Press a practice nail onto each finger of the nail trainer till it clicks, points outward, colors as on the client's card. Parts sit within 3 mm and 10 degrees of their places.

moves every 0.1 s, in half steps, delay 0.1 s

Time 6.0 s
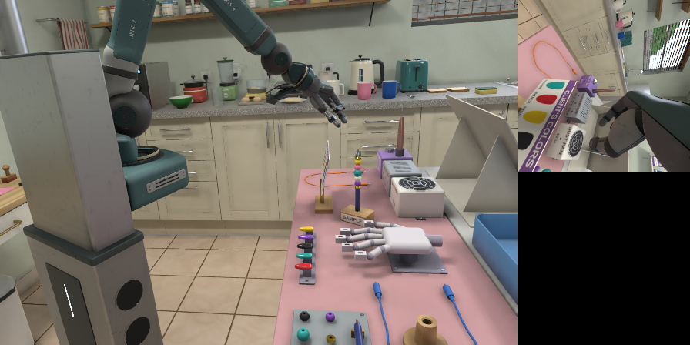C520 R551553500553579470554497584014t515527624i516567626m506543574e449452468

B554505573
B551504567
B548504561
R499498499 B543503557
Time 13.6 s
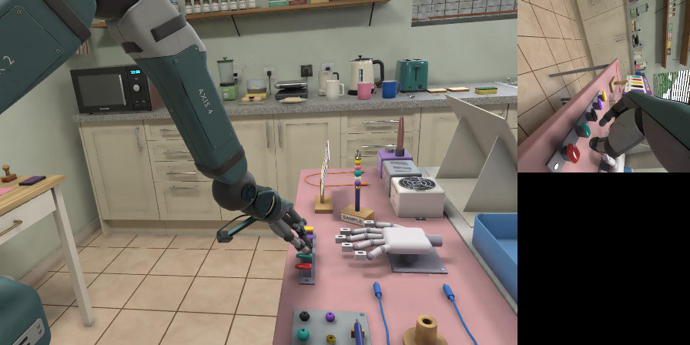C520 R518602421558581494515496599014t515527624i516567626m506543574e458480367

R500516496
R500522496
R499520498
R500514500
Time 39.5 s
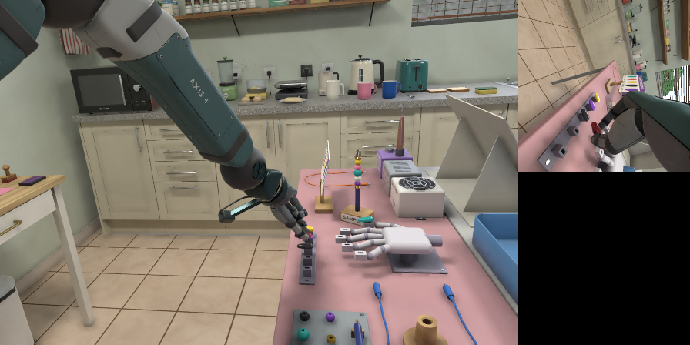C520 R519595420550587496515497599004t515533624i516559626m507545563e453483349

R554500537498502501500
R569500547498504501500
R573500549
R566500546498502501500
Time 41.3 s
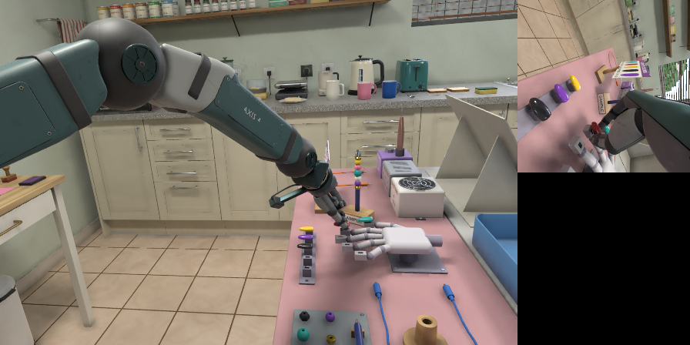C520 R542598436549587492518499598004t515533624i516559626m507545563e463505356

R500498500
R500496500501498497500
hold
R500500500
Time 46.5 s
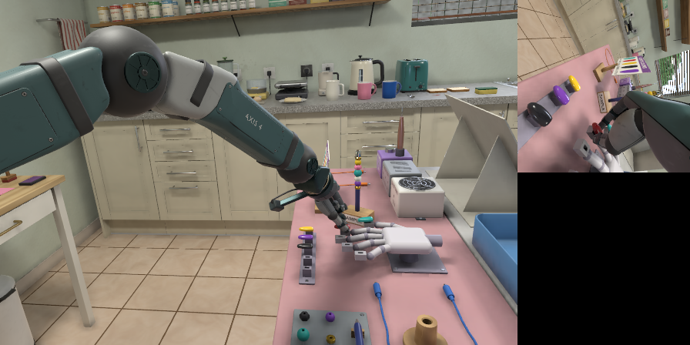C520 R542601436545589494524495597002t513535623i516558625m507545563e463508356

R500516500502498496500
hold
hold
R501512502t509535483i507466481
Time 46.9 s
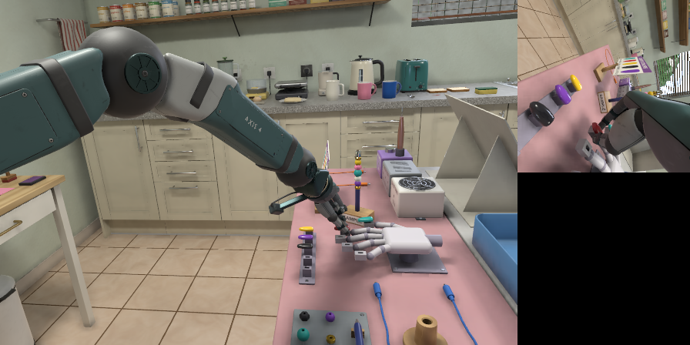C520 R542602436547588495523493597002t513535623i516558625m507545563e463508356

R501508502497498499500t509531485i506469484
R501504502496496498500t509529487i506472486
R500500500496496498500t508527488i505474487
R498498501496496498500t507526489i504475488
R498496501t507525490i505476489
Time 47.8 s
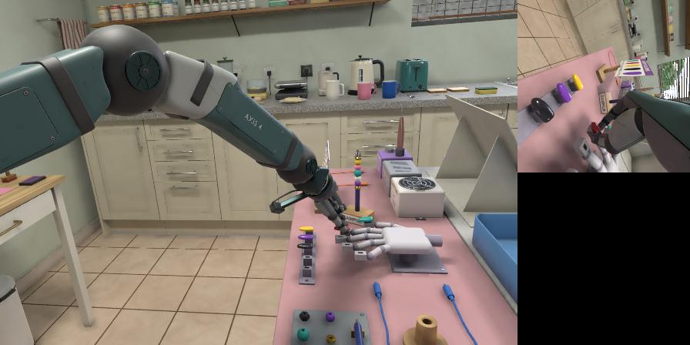C520 R542601436549587493519497598002t516534624i516558625m507545563e463507356

Rt504518494i503483494
Rt501506498i501494498
Rt499499500i499501500
Rt499497500i499503500
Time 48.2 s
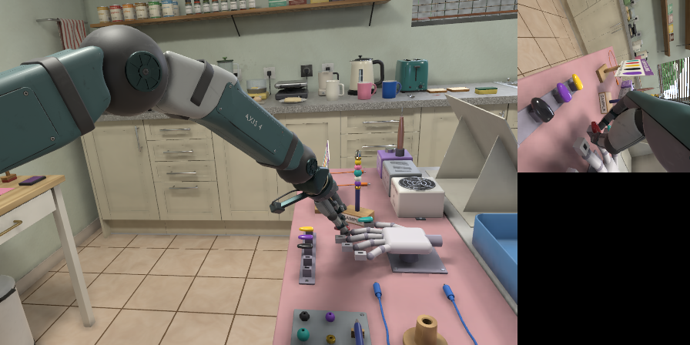C520 R542601436549587493519497598004t516533624i516559626m507545563e463507356

Rt500496500i499504500
R500500500t500495500i500506499m500499505
Rt500497500m500499504
Ri500503500m499499508
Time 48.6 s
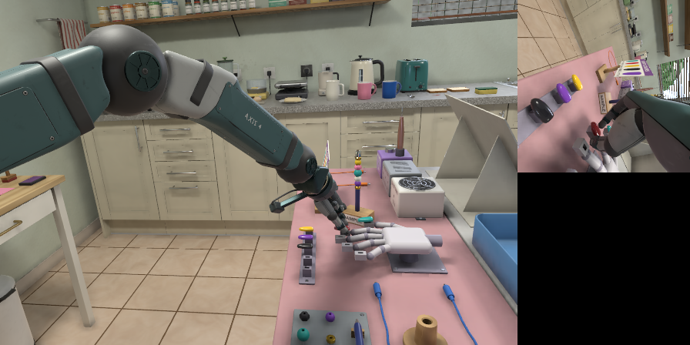C520 R542601436549587493519497598011t516528624i515564625m507544565e463507356

hold
Rm500501504
R499496498m500500502
R495480496m500500502
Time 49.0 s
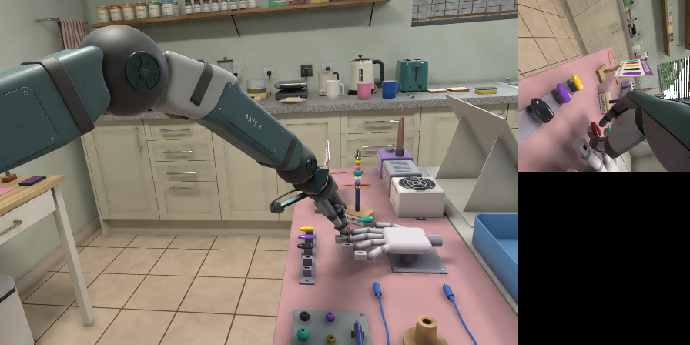C520 R542601436549587493519497598012t516528624i515566626m506544571e463507356

R488466488501498497500m500500502
R462472465m500500502
R436490438498496497500
R422504426498496497500
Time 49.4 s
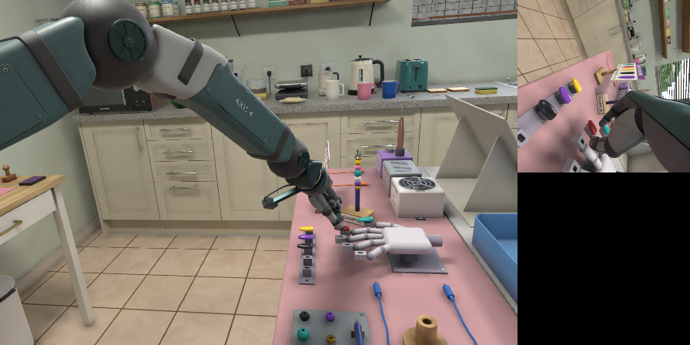C520 R537596431550586494518496598012t516527624i515566626m506543574e461499354

R424516427498496497500
R435524437
R448526450499498498500
R464522464
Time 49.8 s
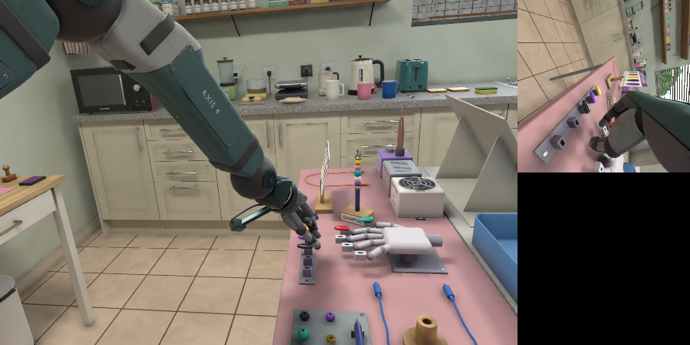C520 R522599418552585495515496599012t516527624i515566626m506543574e456486350

R475516475
hold
R495502496
R500500500
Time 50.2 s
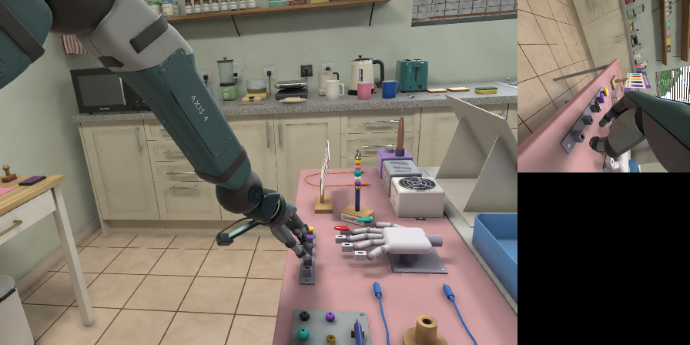C520 R518602413553585495515496599012t516527624i515566626m506543574e455485349

hold
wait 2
B504500500
B517500500
B533500500
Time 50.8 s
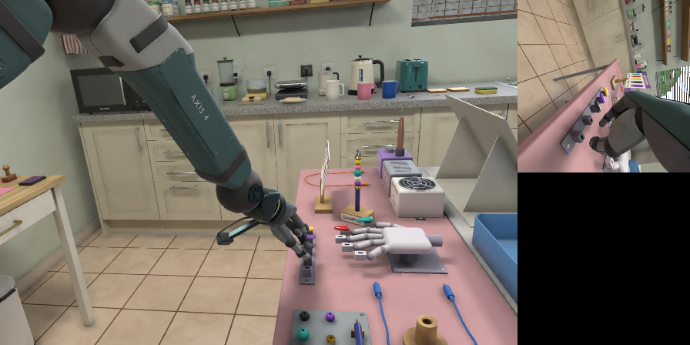C520 R518601414553585495515496599012t516527624i515566626m506543574e455485349

B547500500
B551500500
B547500499
B534500499
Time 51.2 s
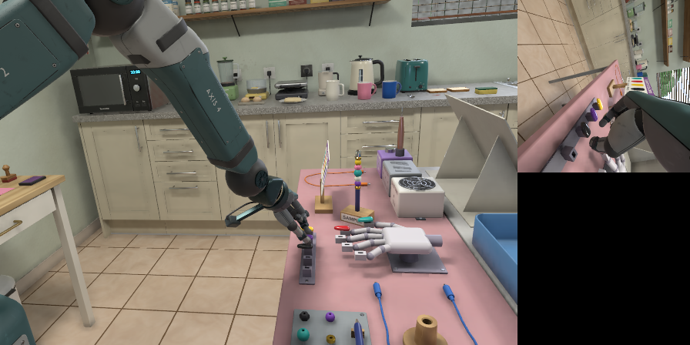C520 R521602433552585495515496599012t516527624i515566626m506543574e457485366

B517500500
hold
hold
hold
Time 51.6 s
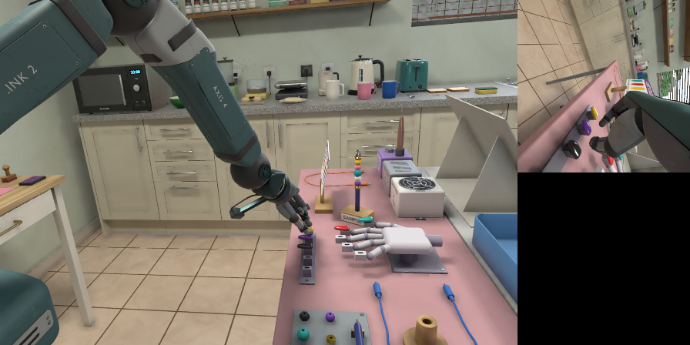C520 R522602439552585495515496599012t516527624i515566626m506543574e458485375

hold
hold
hold
R499508503
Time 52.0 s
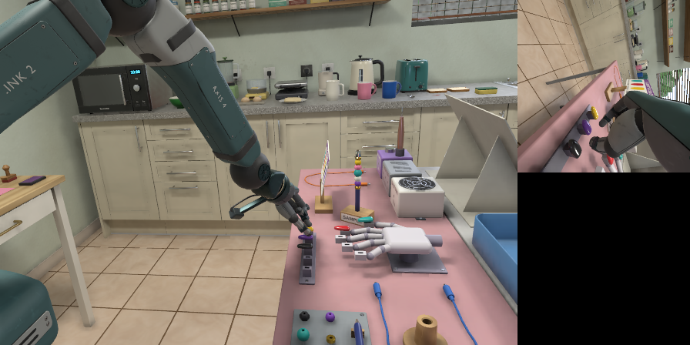C520 R522602439552585495515496599012t516527624i515566626m506543574e458485374

R500518507501500502500
R500522507
R500520504
R501514502498500501500
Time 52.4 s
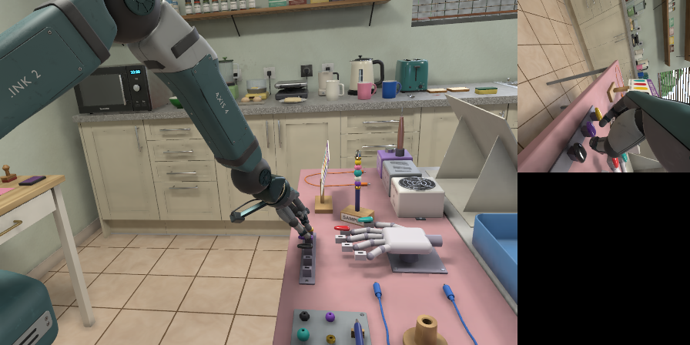C520 R522605440552585495515496599012t516527624i515566626m506543574e459487376

R500512500
R500508500
hold
R498502501
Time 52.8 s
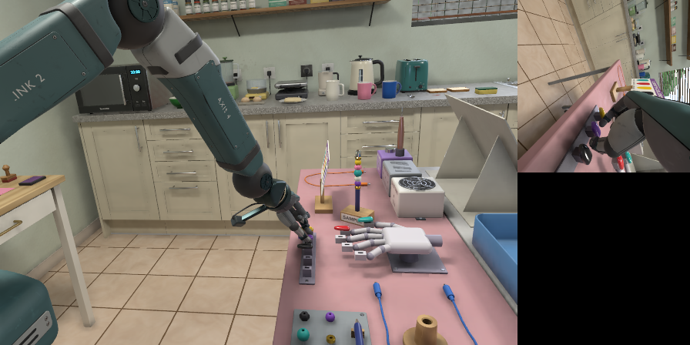C520 R522607440551586495515497599012t516527624i515566626m506543574e460489377

hold
R500502500
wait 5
R500502500
hold
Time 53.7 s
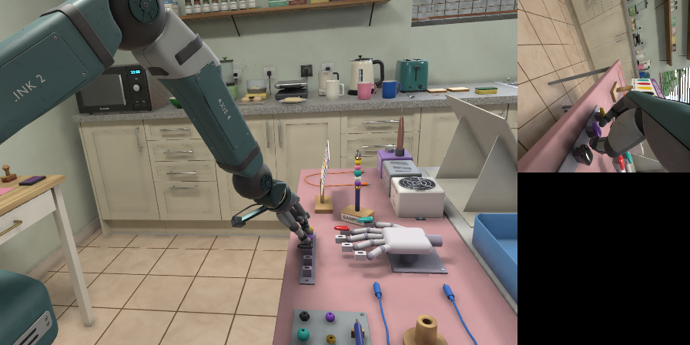C520 R522608440551586495515497599012t516527624i515566626m506543574e460489377

hold
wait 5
Rt499504500i500495500
hold
Ri500494500
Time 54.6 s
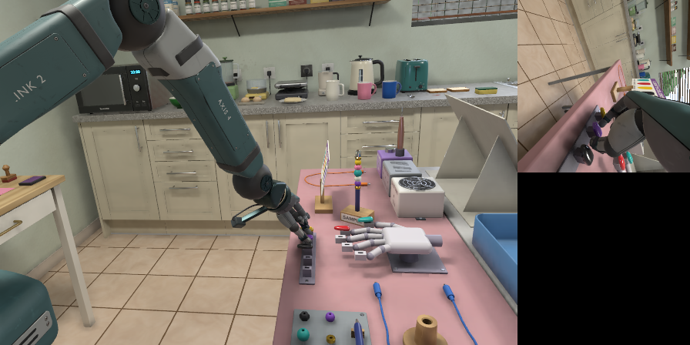C520 R522608440551586495515497599009t515529624i515564626m506543574e460489377

Rt500504500i500494500
Ri501494500
Rt501500500i500498499
Rt501505498i501494497m500500499
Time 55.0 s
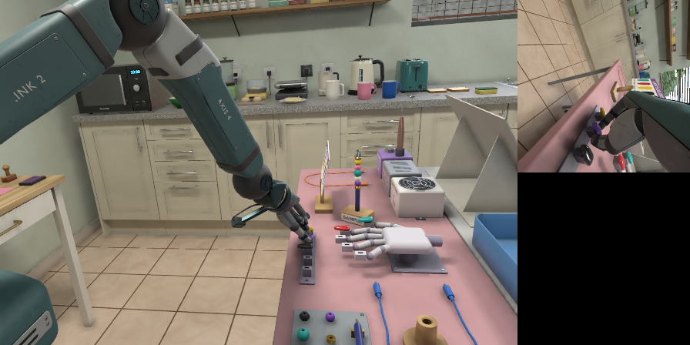C520 R522608440551586495515497599005t515531625i516559626m506543574e460489377

Rt501510497i502489496m500500497
Rt501513496i502487496
Rm500500497
Rm500500497
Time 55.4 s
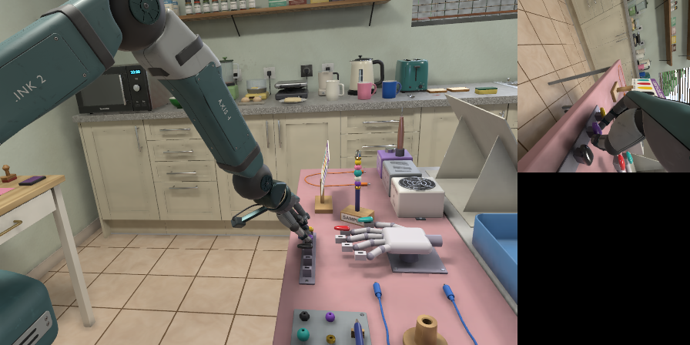C520 R522608440551586495515497599003t515532624i516558625m506543571e460489377

Rm500500497
Rm500500497
hold
Rm500500497
Rt501511497i502489496m500500497
R500498500t501510497m500500497
R500494500t501509497i502490496m500500497
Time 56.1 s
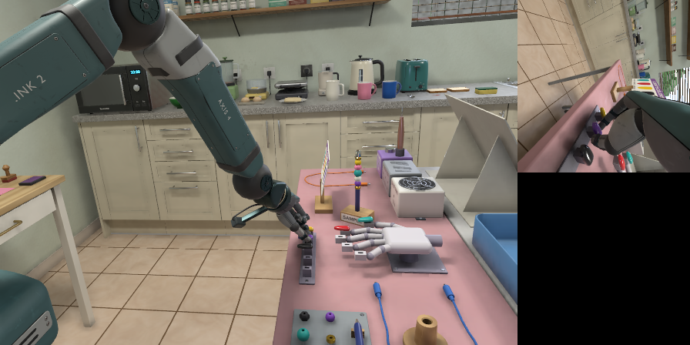C520 R522608440551586495515497599003t515533624i516558626m507544566e460489377

R500490500t501509498m500501498
R499488498i501491497
R499486498m500501499
R500482500
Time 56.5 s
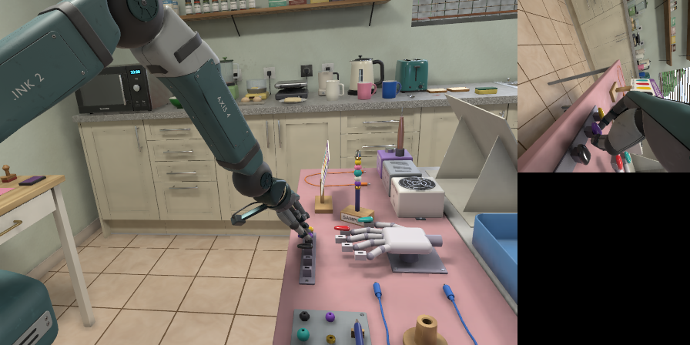C520 R522606440551586495515497599004t515532624i516558625m507544563e460488376

R500474500
R500466500
R500460500
R500464500
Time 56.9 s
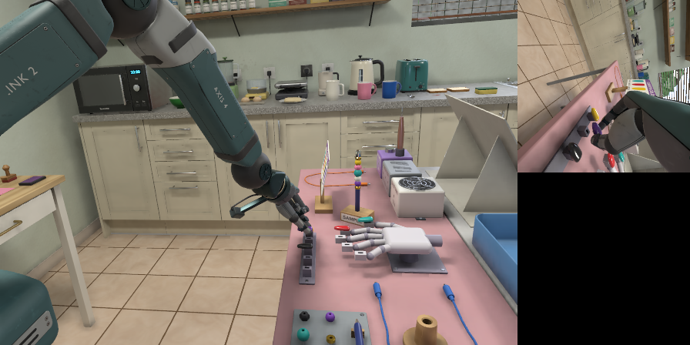C520 R522601440551586495515497599004t515532624i516558625m507545563e458485375

R500472500
R500484500
Rt501509497i502492497
hold
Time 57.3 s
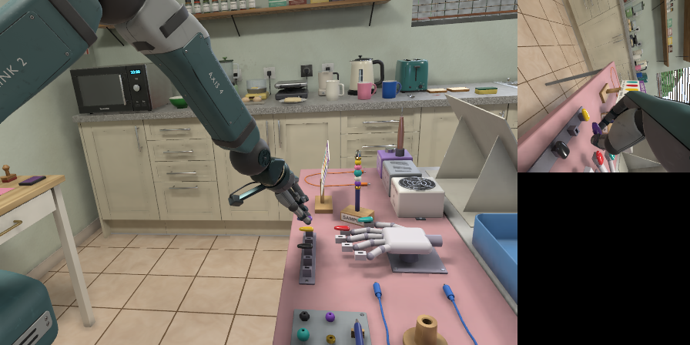C520 R522595440551586495515497599004t515532624i516558625m507545563e456481373

Ri501492497
hold
hold
B496500500
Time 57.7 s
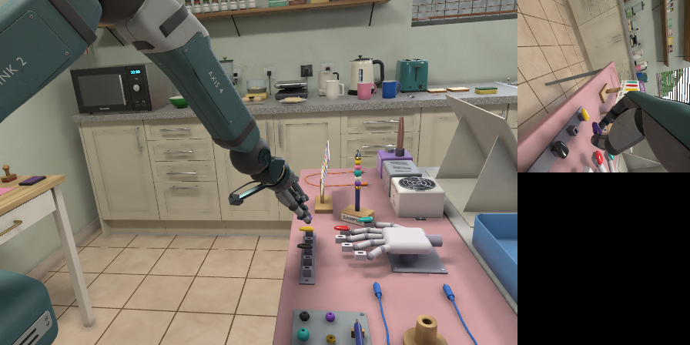C520 R522595440551586495515497599004t515532624i516558625m507545563e456481373

B486500500
B472500500
B458500501
B447500501
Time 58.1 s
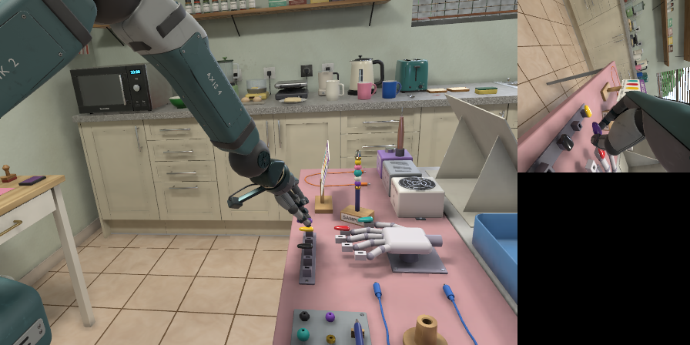C520 R521596435551586495515497599004t515532624i516558625m507545563e456481367

B440500501
B437500501
B439500501
B445500501
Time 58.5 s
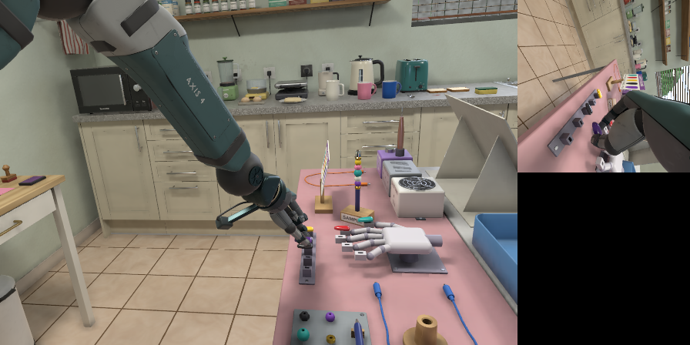C520 R518595412551586495515497599004t515532624i516558625m507545563e452481344

B455500501
B469500501
B484500500
hold
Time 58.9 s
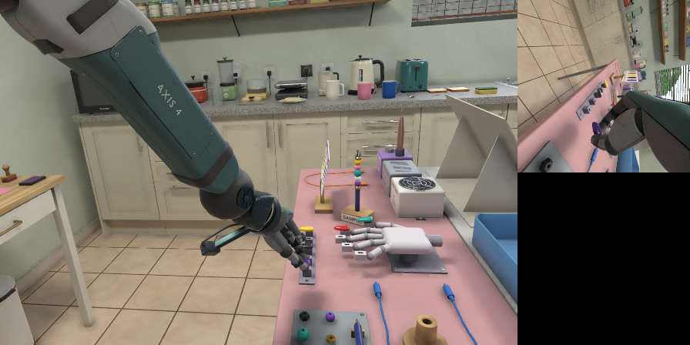C520 R515595393552586495515497599004t515532624i516558625m507545563e450481325

hold
hold
hold
hold
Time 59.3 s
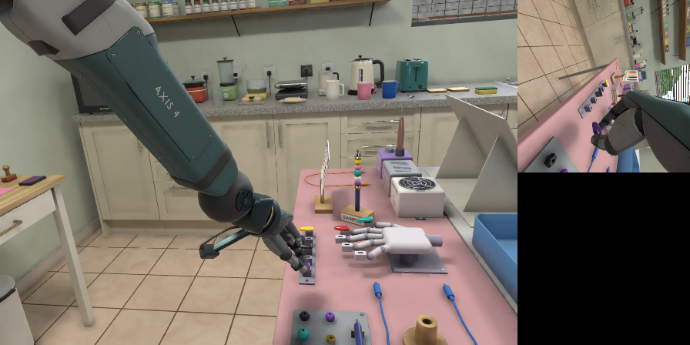C520 R515596392551586495515497599004t515532624i516558625m507545563e449481324

hold
R512500509
R530500519
R554500535498502501500
